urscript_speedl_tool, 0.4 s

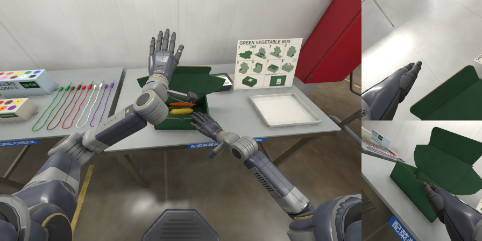R 95 553 376, -29 90 32, -41 -41 82, 30, tips 56 104 75, 26 144 96, 4 154 102, -18 145 97, -40 123 85. L -39 257 480, 6 52 85, -7 85 -52, 29, tips 55 -104 74, 27 -143 97, 4 -153 102, -17 -145 98, -40 -123 85. Base. Head 0 50. Camera 589, 0 77 64, 100 0 0

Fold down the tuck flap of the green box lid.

speedl(in_tool([0.001, 0.000, 0.000, 0.00, 0.00, 0.00]), a=5) # right
rq_move(177) # right
set_thumb([0.000, 0.000, 0.000]) # right
set_index([0.000, 0.000, 0.000]) # right
set_middle([0.000, 0.000, 0.000]) # right
set_ring([0.000, 0.000, 0.000]) # right
set_little([0.000, 0.000, 0.000]) # right
speedl(in_tool([-0.005, 0.123, 0.072, -0.08, 0.33, 0.43]), a=5) # left
rq_move(178) # left
set_thumb([0.000, 0.000, 0.000]) # left
set_index([0.000, 0.000, 0.000]) # left
set_middle([0.000, 0.000, 0.000]) # left
set_ring([0.000, 0.000, 0.000]) # left
set_little([0.000, 0.000, 0.000]) # left
set_base([0.000, 0.000, 0.000])
set_head([0.00, 0.00])
